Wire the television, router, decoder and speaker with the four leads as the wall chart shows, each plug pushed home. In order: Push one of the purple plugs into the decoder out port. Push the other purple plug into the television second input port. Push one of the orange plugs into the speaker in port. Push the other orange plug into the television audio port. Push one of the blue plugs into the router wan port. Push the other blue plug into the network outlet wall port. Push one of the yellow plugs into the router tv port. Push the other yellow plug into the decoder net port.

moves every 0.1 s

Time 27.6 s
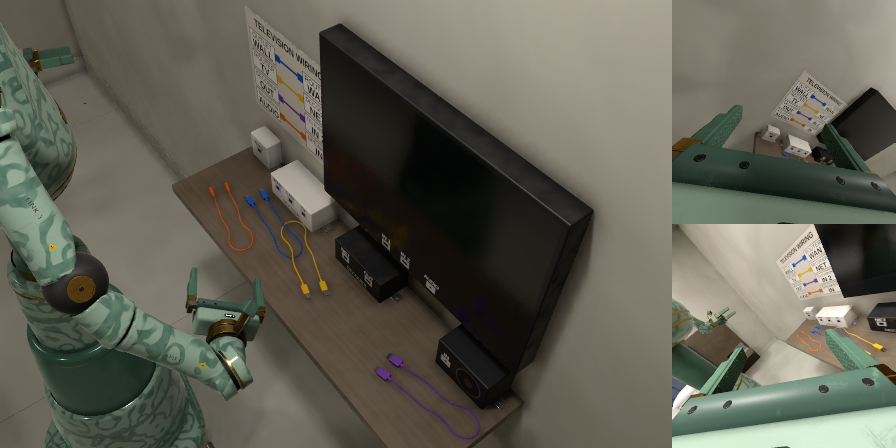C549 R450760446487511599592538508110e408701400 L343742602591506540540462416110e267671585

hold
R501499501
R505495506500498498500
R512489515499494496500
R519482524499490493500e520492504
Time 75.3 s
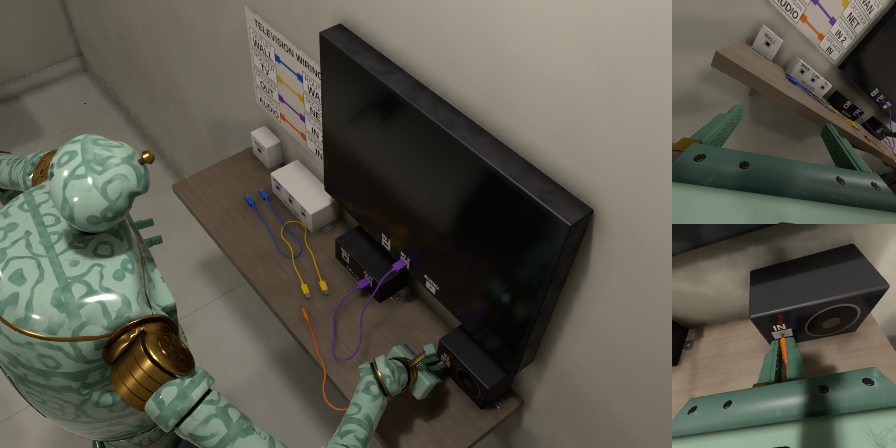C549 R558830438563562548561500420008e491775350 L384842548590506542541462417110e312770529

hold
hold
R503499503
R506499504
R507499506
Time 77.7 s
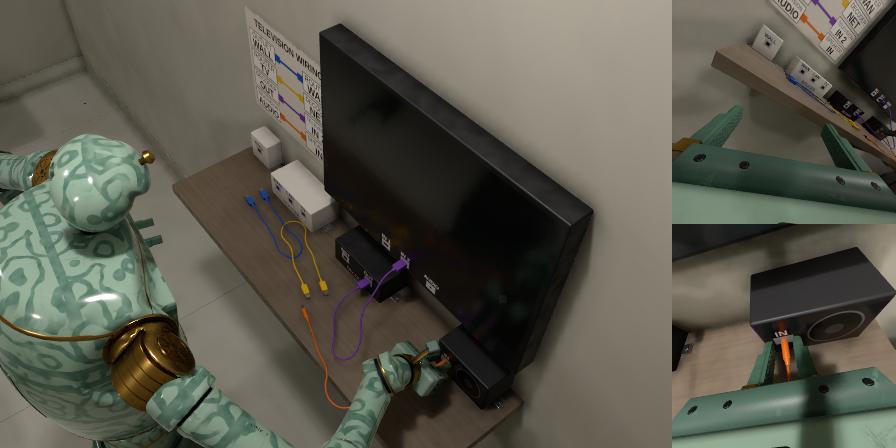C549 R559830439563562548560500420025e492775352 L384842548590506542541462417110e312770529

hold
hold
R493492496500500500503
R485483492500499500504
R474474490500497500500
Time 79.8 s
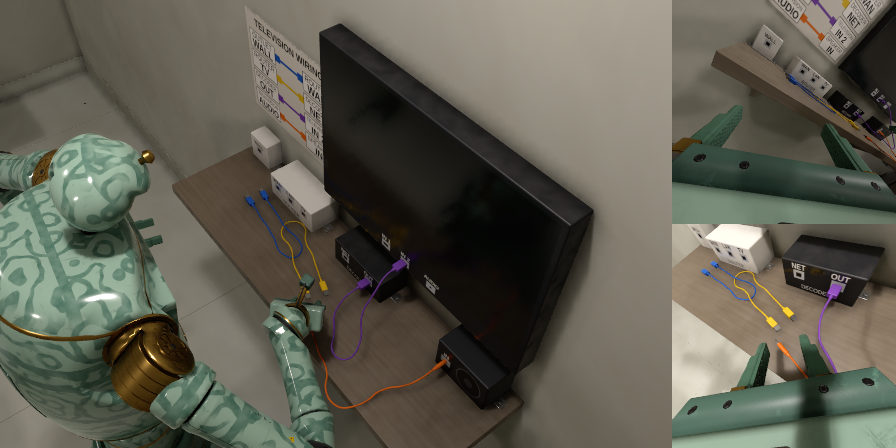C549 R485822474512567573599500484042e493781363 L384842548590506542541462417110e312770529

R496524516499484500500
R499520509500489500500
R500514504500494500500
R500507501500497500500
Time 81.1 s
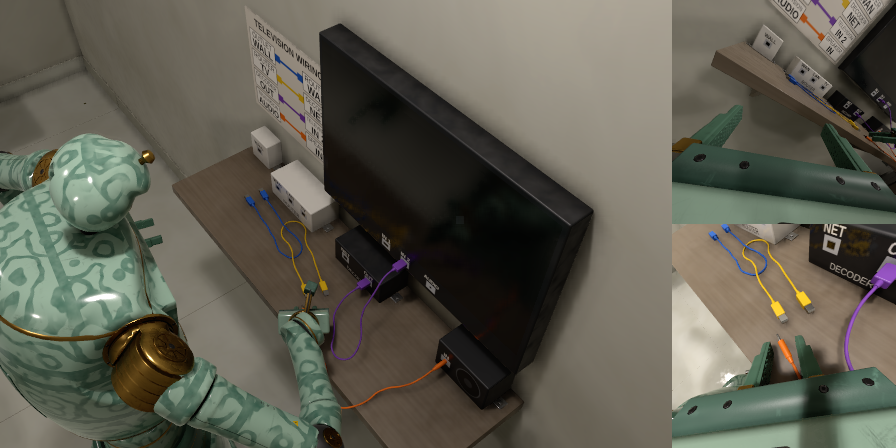C549 R484839479498568573600500503031e495782369 L384842548590506542541462417110e312770529

R500511500
R500505500
R500502500500500500497
hold
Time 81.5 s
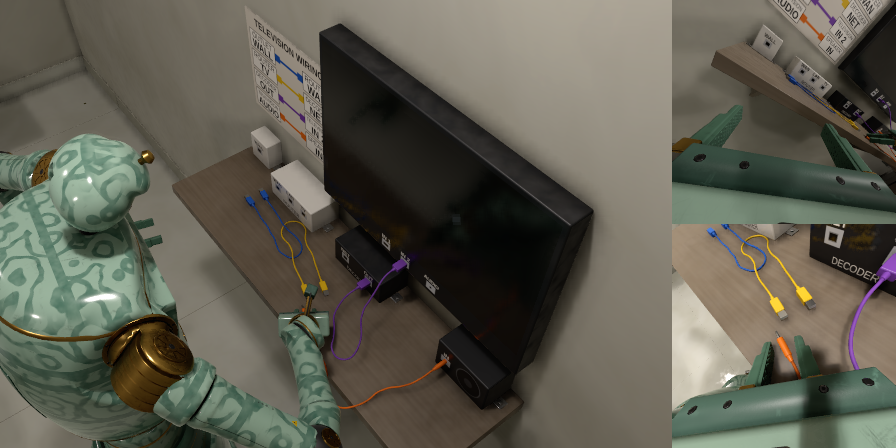C549 R483840479498568573600500503029e494783370 L384842548590506542541462417110e312770529

hold
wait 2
R501502500500500500471
hold
hold
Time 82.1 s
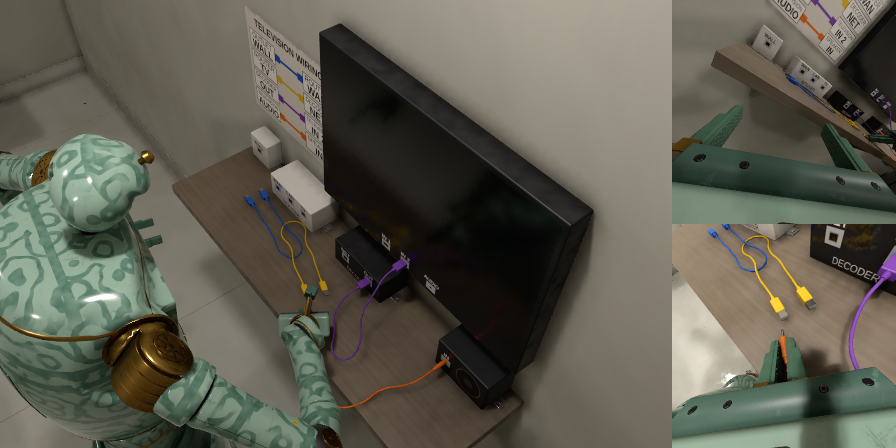C549 R483840479497568574600501503008e494783370 L384842548590506542541462417110e312770529

hold
hold
hold
R502492500499502499500
R503481498499503499500e500499494
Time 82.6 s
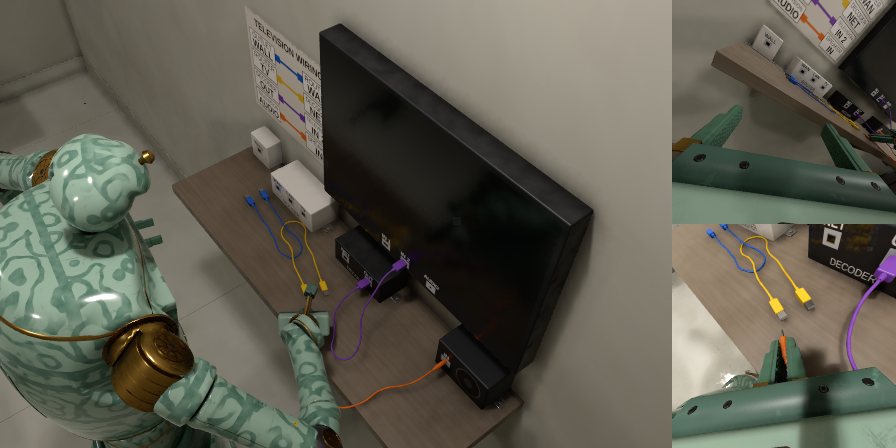C549 R484838479499568573600500502008e494783369 L384842548590506542541462417110e312770529

R507468494500507500500
R511462488501512500500
R517458483501515500500
R522459478500516500500
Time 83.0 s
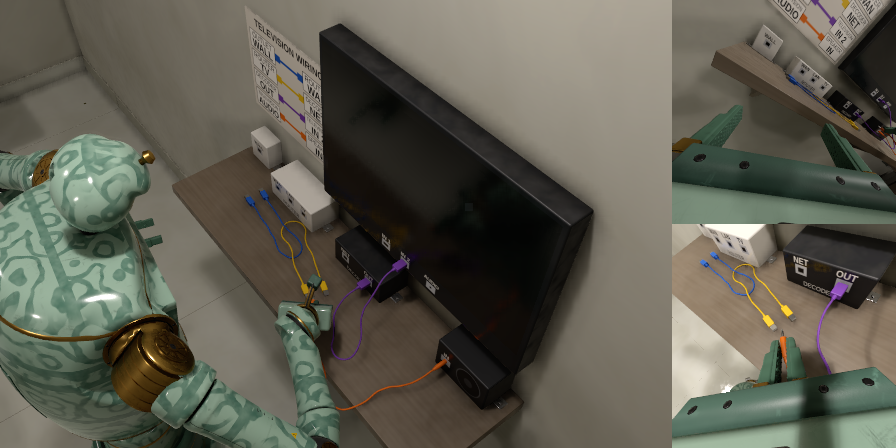C549 R489823473511568573599500485008e494780363 L384842548590506542541462417110e312770529

R526461474500516500500
R529464472500516500500
R533468471500516500500
R536471471500516500500
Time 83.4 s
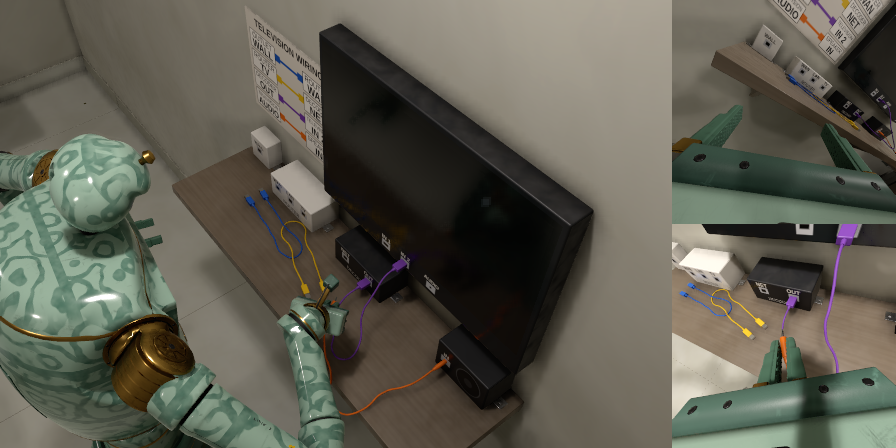C549 R502809462527568568593500463008e495772354 L384842548590506542541462417110e312770529

R539475472500516500500
R542477473500517500500
R545481479500517500500
R549483487500516500500
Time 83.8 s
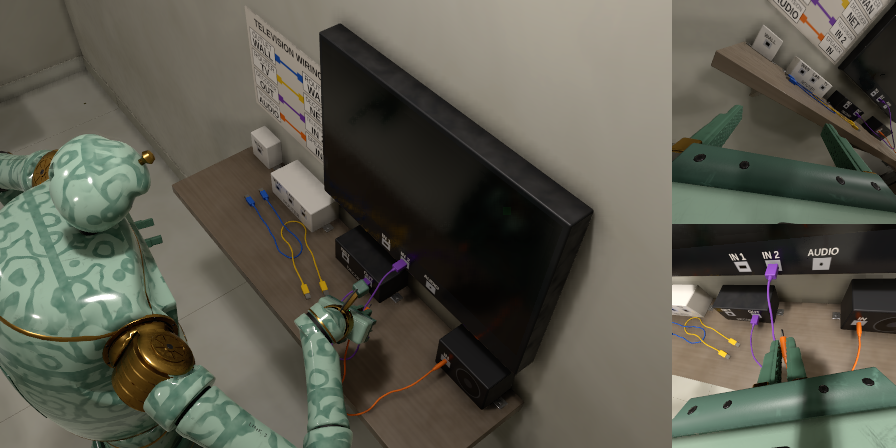C549 R520800452542568560581500442008e495764347 L384842548590506542541462417110e312770529

R550489502500516500500
R548495514500516500500
R541499521500515499500
R534501520500513499500
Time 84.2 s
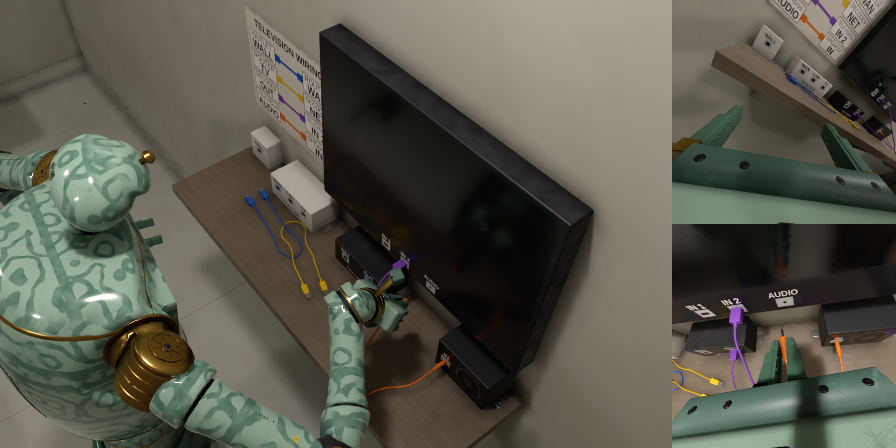C549 R539798457554568549567501426008e500765357 L384842548590506542541462417110e312770529

R525502516500509500500
R517502511500505500500
R508501507
hold
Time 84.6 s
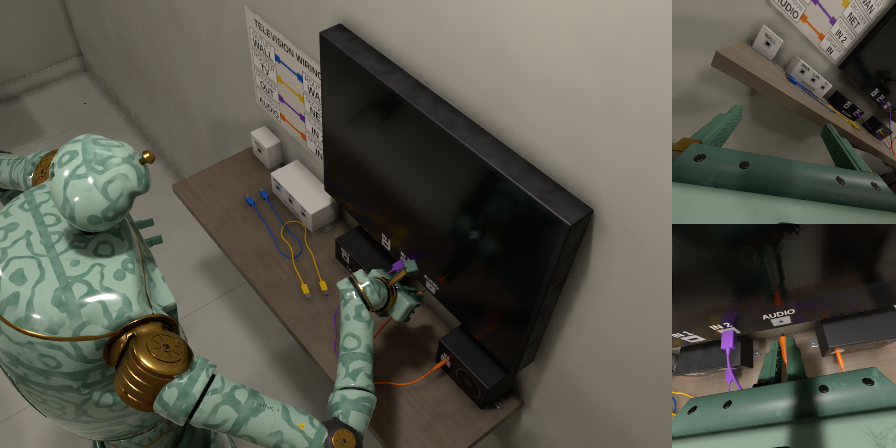C549 R545799461557568546562500421008e502767365 L384842548590506542541462417110e312770529

hold
hold
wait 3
R504501502500501500500
R508501504
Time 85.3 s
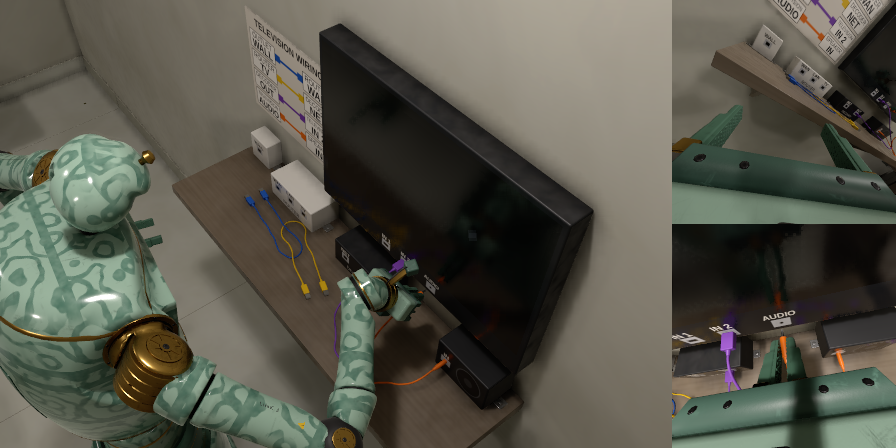C549 R546799462558568545561500421008e502767366 L384842548590506542541462417110e312770529

R508501505
R506500504
R505499504
R505499504500500499500
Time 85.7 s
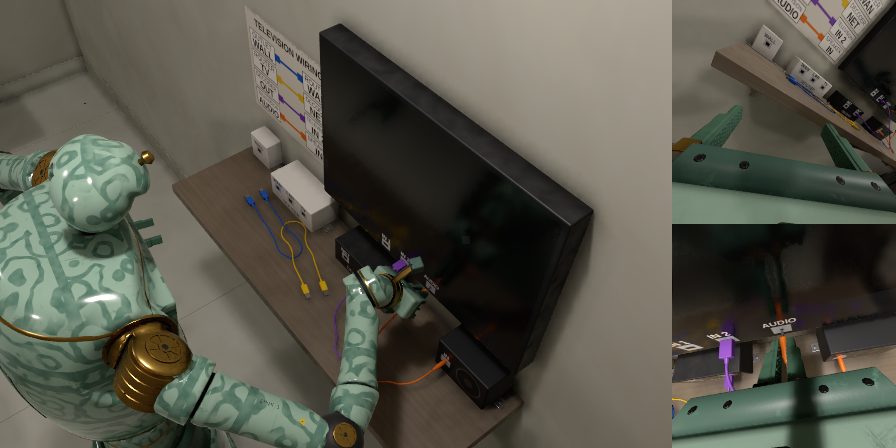C549 R548799464558568545561500421008e502767368 L384842548590506542541462417110e312770529

R505500504
hold
hold
hold
R503500502
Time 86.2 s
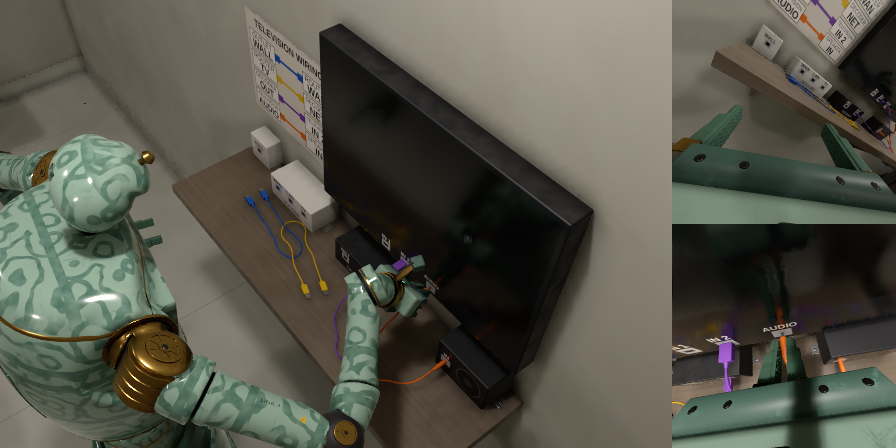C549 R549799464558568545561500421008e503767369 L384842548590506542541462417110e312770529

R505500504
R506500505
R507500506
R509501507
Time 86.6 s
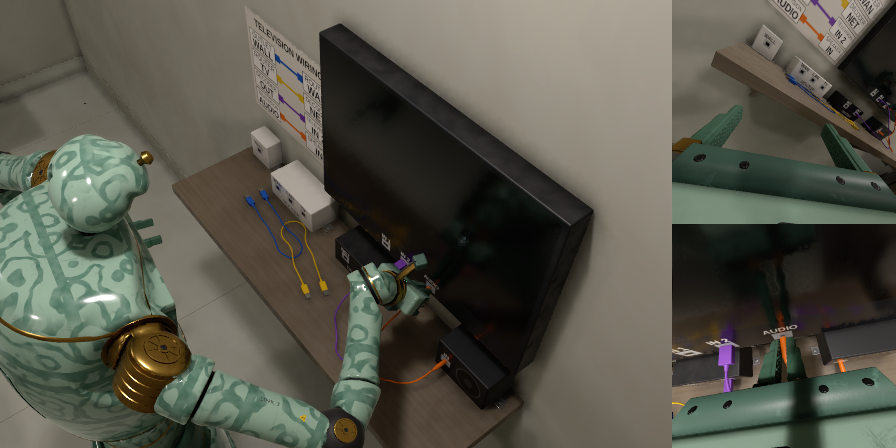C549 R550799465558569545561500421008e503767370 L384842548590506542541462417110e312770529

R510501507
hold
hold
hold
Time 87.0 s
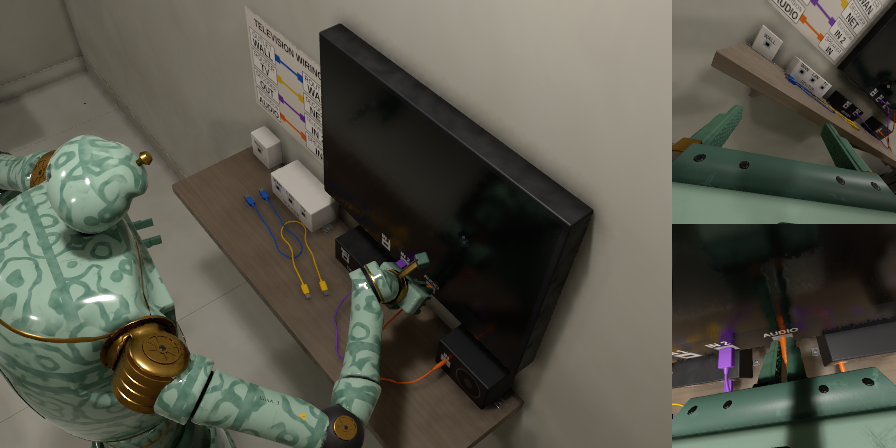C549 R550799465557569544561500421008e503767371 L384842548590506542541462417110e312770529

hold
R505500504
R503500502
R501500501
R499500500
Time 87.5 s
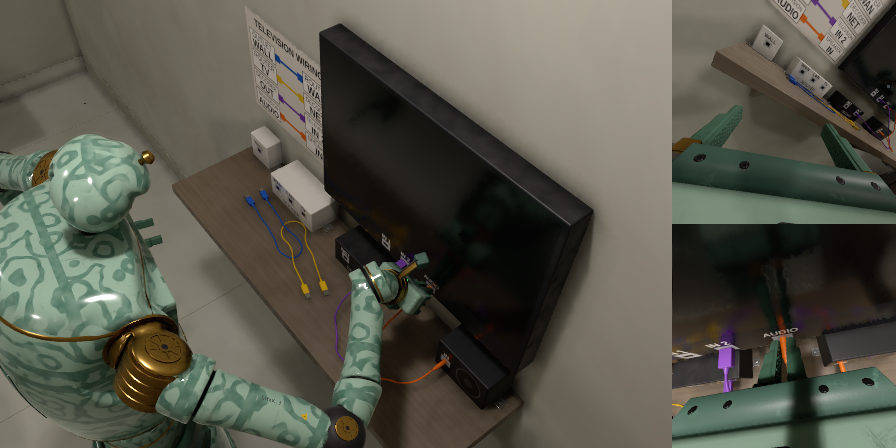C549 R550799465558569544561500421008e503767371 L384842548590506542541462417110e312770529

hold
hold
hold
R499500501500500500517
R500500501
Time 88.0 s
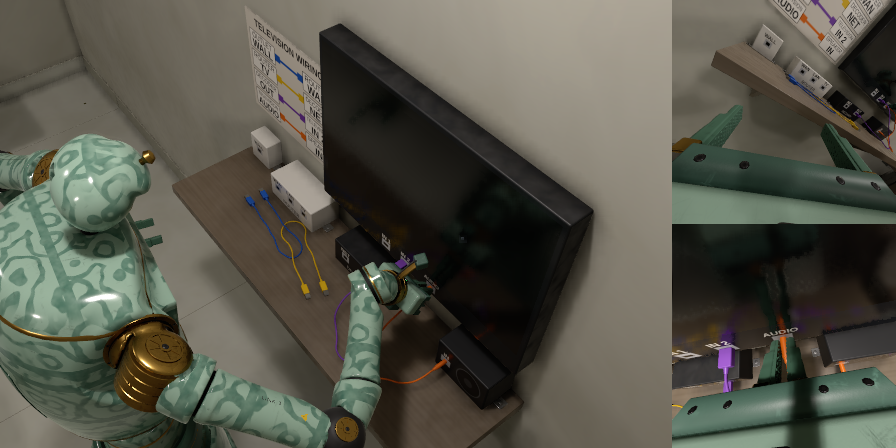C549 R550799465558568545561500421010e503767370 L384842548590506542541462417110e312770529

hold
hold
hold
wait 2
R492493496500500500506
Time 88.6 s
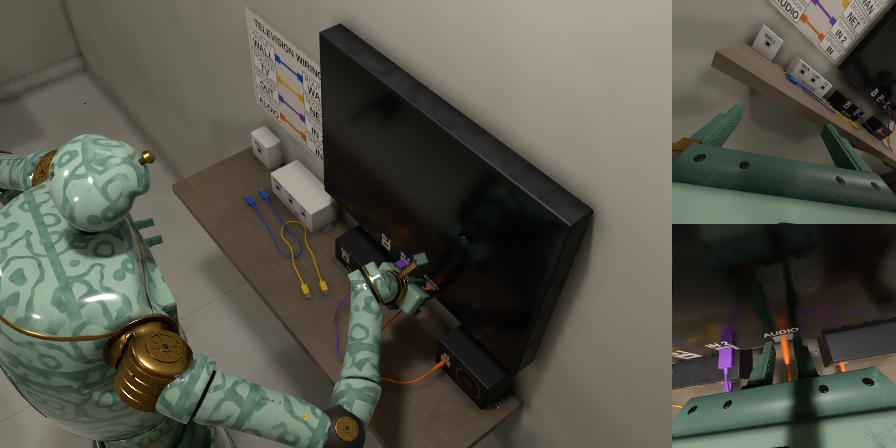C549 R550799466558568545561500421025e503767371 L384842548590506542541462417110e312770529

R484487493500499500512
R471484492501497499500
R460486493501495498506
R451493497501493498500
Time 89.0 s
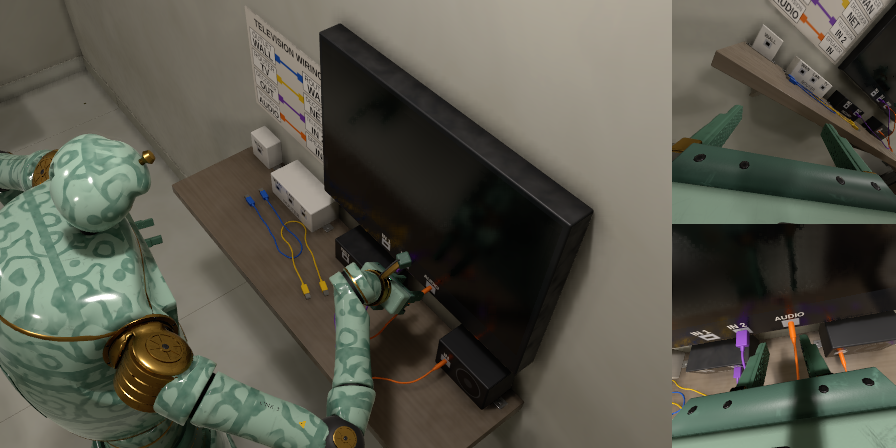C549 R540794463557567548564500423043e502766365 L384842548590506542541462417110e312770529

R447500501502492499506
R450505503502493499500
R456506503501494499500
R467505503
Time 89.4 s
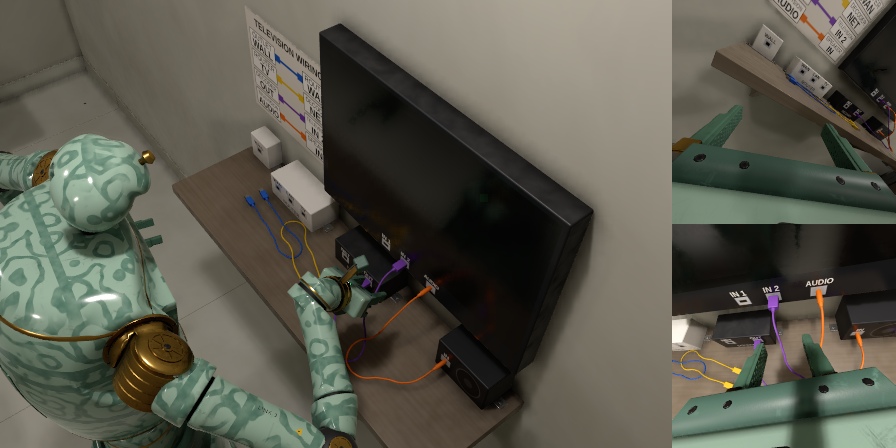C549 R520794463554564555571500430049e500769362 L384842548590506542541462417110e312770529

R477503502500498500500
R488502501
hold
hold
hold
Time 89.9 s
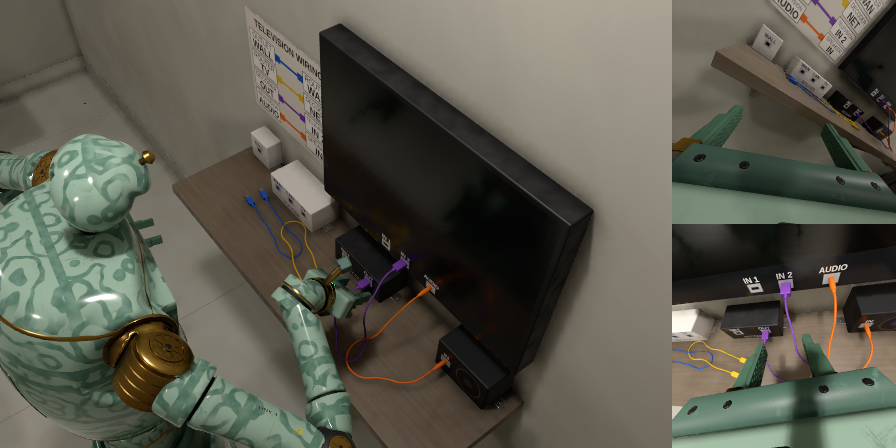C549 R514795464553564555572500431049e500771363 L384842548590506542541462417110e312770529

B500502501
B500507505
B500514512
B500522518
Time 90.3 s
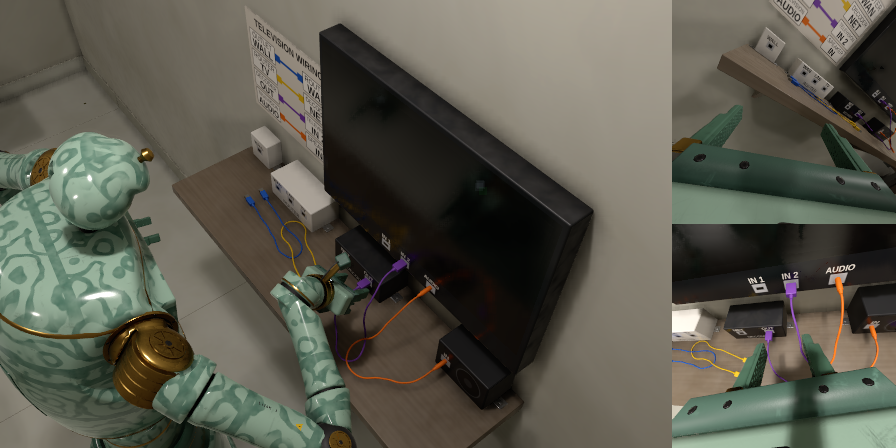C549 R512795468552564556574500432049e499771367 L381842550590506544543462418110e309770530

B500530524
B499537529
B499542534
B499546537
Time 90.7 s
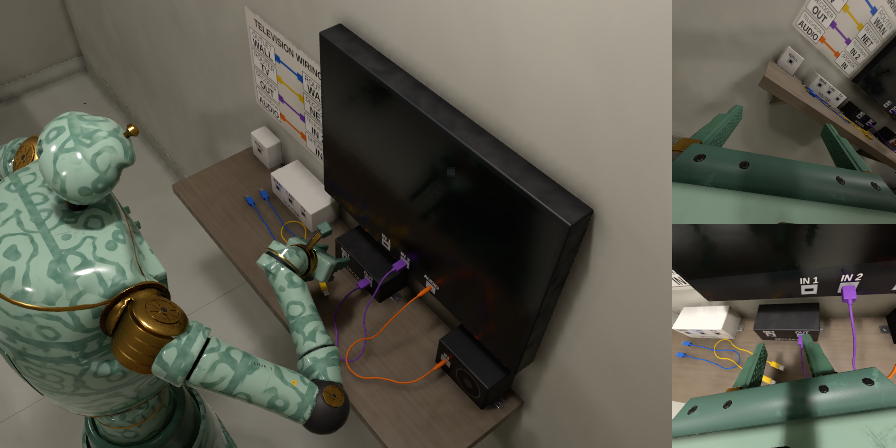C549 R501795490547564560579500438049e496771389 L364842561586506551549462422110e293770536

B499550540
B498553543
B498555544
B498555544
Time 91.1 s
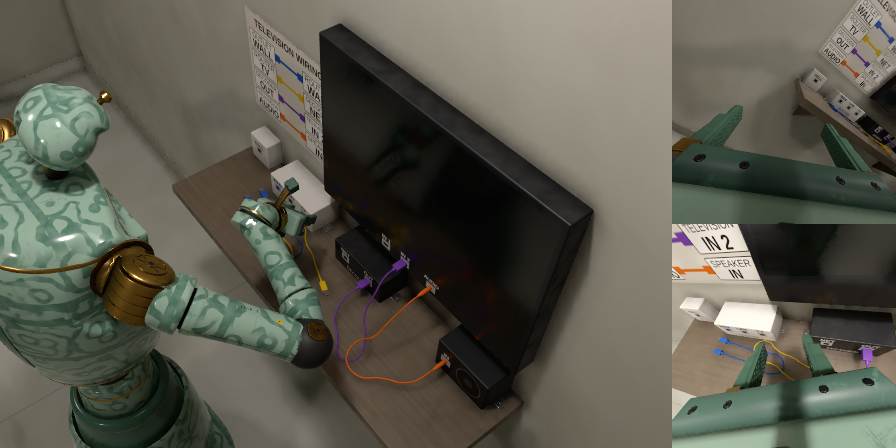C549 R480795521540564565586500448049e488771420 L336842576579506561558462428110e269770542

B499555543
B499552542
B499549540
B499544536
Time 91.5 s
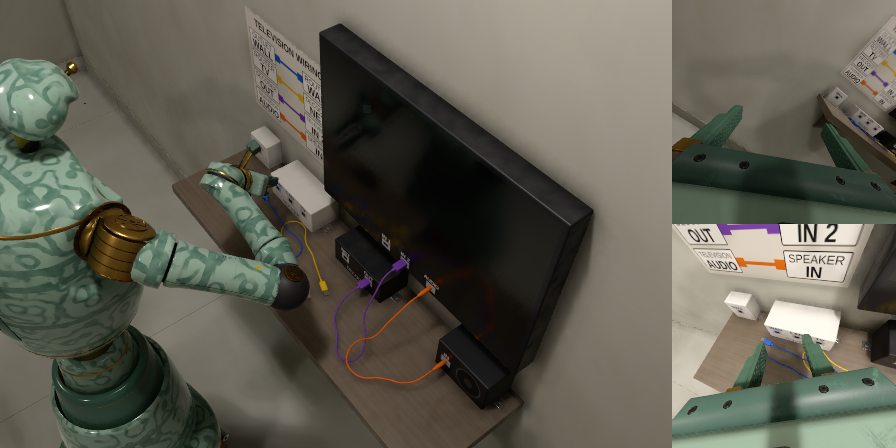C549 R456795550531564570591500459049e477771451 L306842587571506570566462436110e244770545

B499539531
B499533526
B499527521
B500519516
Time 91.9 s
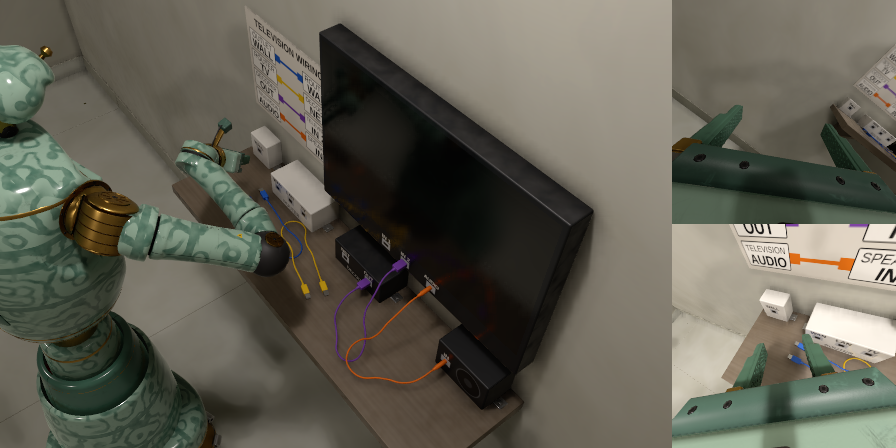C549 R439795567526564572594500466049e467771470 L286842592565506575571462441110e228770545

B500511509
hold
hold
hold
